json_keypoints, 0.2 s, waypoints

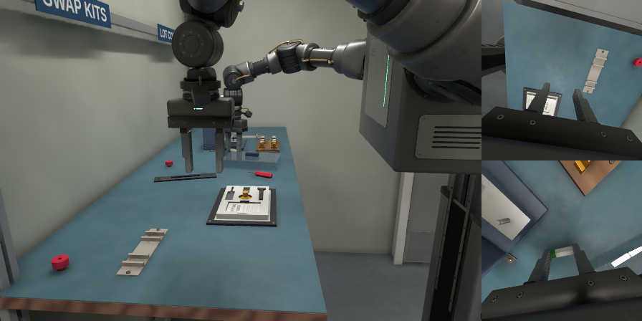R 553 -556 27, 0 0 -100, -90 43 0, 41. L 460 180 173, 0 0 -100, 100 6 0, 45. Base. Camera 291 741 344, 17 -95 -27, -98 -17 -2
{"right": {"points": [552.7, -556.4, 146.7, 580.8, -569.1, 26.7, 525.5, -542.7, 26.6]}, "left": {"points": [460.2, 180.0, 292.7, 492.8, 182.3, 172.8, 427.7, 178.4, 172.7]}, "base": [0.0, 0.0, 0.000]}

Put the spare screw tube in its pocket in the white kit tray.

{"right": {"points": [546.3, -531.8, 177.4, 572.3, -545.5, 57.4, 521.2, -517.1, 57.3]}, "left": {"points": [459.8, 180.3, 292.9, 492.4, 182.7, 172.9, 427.3, 178.7, 172.8]}}
